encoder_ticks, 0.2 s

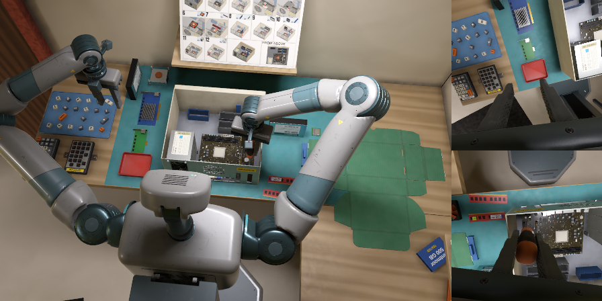R joints 131 29 -134 132 -72 54 96, 444 -157 1062, -1 0 -100, 23 97 0, 29. L joints 111 57 -85 114 -69 106 -126, 500 318 1218, 0 0 -100, -12 -99 0, 50. Torso joints 761. Base. Camera -240 -151 2401, 45 5 -89, 9 -100 -1
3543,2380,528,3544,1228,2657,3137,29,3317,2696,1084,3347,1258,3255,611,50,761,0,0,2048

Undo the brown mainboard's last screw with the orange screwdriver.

3566,2344,473,3548,1234,2599,3522,20,3317,2696,1085,3347,1258,3255,611,50,761,0,0,2048
